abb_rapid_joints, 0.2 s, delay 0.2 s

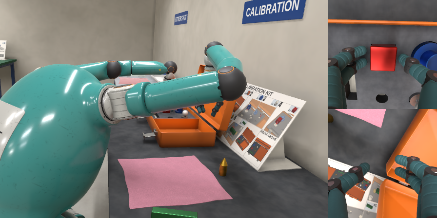R joints 124 102 -70 112 113 -103 -37, 432 -352 179, 0 1 -100, 18 98 1, 41, tips 0 -30 145, 12 29 146, -12 29 147. L joints 126 26 -78 45 -93 94 4, 662 23 71, 10 12 -99, 74 -67 -1, 52, tips 0 36 145, 12 -34 147, -12 -34 147. Torso joints 340. Base. Camera -490 -821 441, 78 58 -25, 61 -79 7
T_ROB_R: MoveAbsJ [123.8,101.9,-69.9,112.5,112.6,-102.6,-37.4], vmax, fine, tool0;
T_ROB_R: g_MoveTo 41.1;
T_ROB_R: Set_thumb [0.0,-29.6,145.0];
T_ROB_R: Set_index [11.5,28.5,146.4];
T_ROB_R: Set_middle [-11.5,28.7,146.7];
T_ROB_L: MoveAbsJ [126.4,25.6,-78.1,45.2,-92.5,94.5,4.5], vmax, fine, tool0;
T_ROB_L: g_MoveTo 51.9;
T_ROB_L: Set_thumb [0.0,35.5,145.4];
T_ROB_L: Set_index [11.5,-33.5,146.6];
T_ROB_L: Set_middle [-11.5,-33.5,146.5];
Set_torso [340.1];
Set_base [0.0,0.0,0.0];

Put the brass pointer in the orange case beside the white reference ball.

T_ROB_R: g_MoveTo 41.2;
T_ROB_R: Set_thumb [0.0,-29.4,145.0];
T_ROB_R: Set_index [11.5,28.8,146.3];
T_ROB_R: Set_middle [-11.5,28.9,146.4];
T_ROB_L: MoveAbsJ [126.9,25.6,-78.0,44.9,-92.4,94.9,4.3], vmax, fine, tool0;
T_ROB_L: g_MoveTo 54.0;
T_ROB_L: Set_index [11.5,-34.9,146.7];
T_ROB_L: Set_middle [-11.5,-35.1,146.5];
Set_base [-0.2,0.1,0.0];
